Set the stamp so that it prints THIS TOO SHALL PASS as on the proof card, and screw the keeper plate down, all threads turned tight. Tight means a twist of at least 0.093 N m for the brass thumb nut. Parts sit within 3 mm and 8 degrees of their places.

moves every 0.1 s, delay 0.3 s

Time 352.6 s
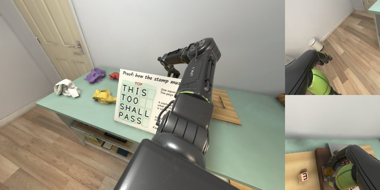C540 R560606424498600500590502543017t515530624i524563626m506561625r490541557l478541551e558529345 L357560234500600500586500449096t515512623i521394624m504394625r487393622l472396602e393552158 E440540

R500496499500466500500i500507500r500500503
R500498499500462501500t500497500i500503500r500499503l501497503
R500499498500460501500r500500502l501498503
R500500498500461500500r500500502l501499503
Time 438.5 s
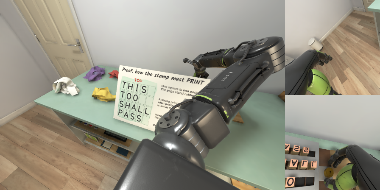C540 R602601406498600500575501566033t515523625i524571626m506571625r490540561l478540554e585524318 L357560235500600500586500449096t515512623i521394624m504394625r487393622l472396602e393552158 E440540

R499499499500464500500
R499500500500464499500l500500501
R499501500500464499500
R498501499500466500500
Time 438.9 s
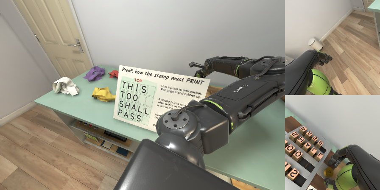C540 R602601406497600501526500597033t515523625i523571626m506571625r490540565l478540558e593535309 L357560235500600500586500449096t515512623i521394624m504394625r487393622l472396602e393552159 E440540

R498500499500472500500l501499501
R499500499500479499500
R499500499500488499500
hold
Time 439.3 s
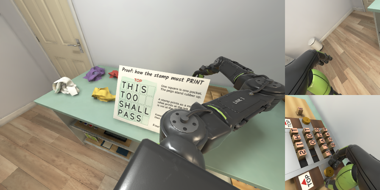C540 R602601406497600501468498595033t515523625i523571626m506571625r490540566l478540559e594553313 L357559235500600500586500449096t515512623i521394624m504394625r487393622l472396602e393552158 E440540

hold
Rt500506500i500493500m500495500
R499498500500502500500
R499498500500505500500t500506500i500493500m500495500
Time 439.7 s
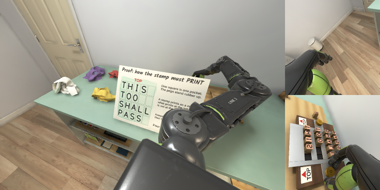C540 R602602406498600501454498589033t515523625i523571626m506571625r490540566l479539560e593555316 L357560235500600500586500449096t515512623i521394624m504394625r487393622l472396602e393552158 E440540

R500498499500509499500t500505500i500493500m500495500
R499498499500513499500t500500499i500493499m500495500
R499498499500520500500i500498499m500495500
R500499499500528500500t501506498i500496498m500499499
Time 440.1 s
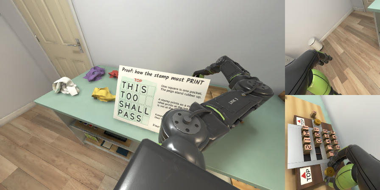C540 R602602406498600500459499591021t515528625i523564626m506565625r490540566l479539560e593554315 L357560235500600500586500449096t515512623i521394624m504394625r487393622l472396602e393552158 E440540

R501498499500535499500t502514497i499494498m500497498r500500498l500501498
R500498499500540499500t502518496i498489497m500494497r500500497l500500497
R499498500501542500500t501518495i497488497m500492497
R499497500501543500500i497487496r500500497l501500497
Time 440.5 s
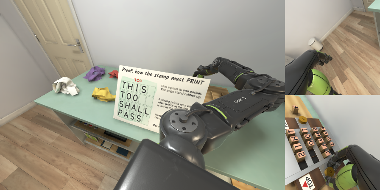C540 R602602406498600500500500600017t515530624i525562626m506563625r490540566l479539559e595544308 L357560235500600500586500449096t515512623i521394624m504394625r487393622l472396602e393552158 E440540

R499498500500544500500m500493497r500500497
R500498500501546500500l501501498
R500497500501545500500t502517495r500500497l500500498
R500497500501543500500
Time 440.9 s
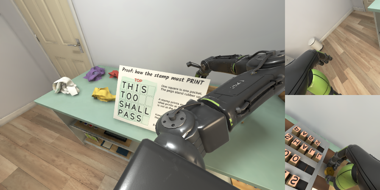C540 R602602406498600500554501584015t515531624i524561626m506562625r491540562l479539556e590529312 L357560235500600500586500449096t515512623i521394624m504394625r487393622l472396602e393552158 E440540

R499497499500536500500i498489496r499500497l500500498
R499497499500527500500
R499497499500516500500m500494497r500501498l500501498
Rt503517495
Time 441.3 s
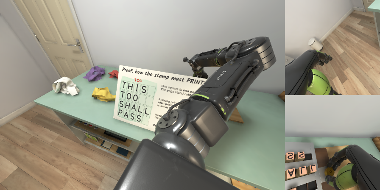C540 R602602406498600501594501534016t514531624i524561626m506562625r491540559l479539554e581525324 L357560235500600500586500449096t515512623i521394624m504394625r487393622l472396602e393552158 E440540

Rt503515496i498491497m500495498l500501499
Rt504516495i498490496m499494497r499501499l500501499
Rt503516495
R499497499500499500500t501507498i499495499m500497499r500501500
